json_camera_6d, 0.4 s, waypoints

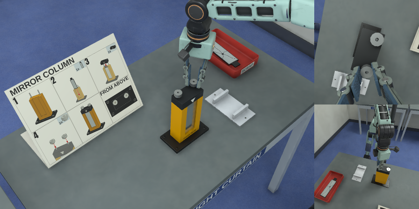R 117 -78 1237, 1 66 76, -96 -22 20, 24. Base. Camera 1128, 0 -66 -75
{"arm": {"position": [0.117, -0.078, 1.237], "rotation": [-0.295, 0.723, -0.625, -0.955, -0.219, 0.198], "gripper": 0.024}, "base": [0.000, 0.000, 0.000]}

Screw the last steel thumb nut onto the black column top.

{"arm": {"position": [0.117, -0.077, 1.238], "rotation": [-0.932, 0.277, -0.235, -0.363, -0.699, 0.616], "gripper": 0.000}, "base": [0.000, 0.000, 0.000]}
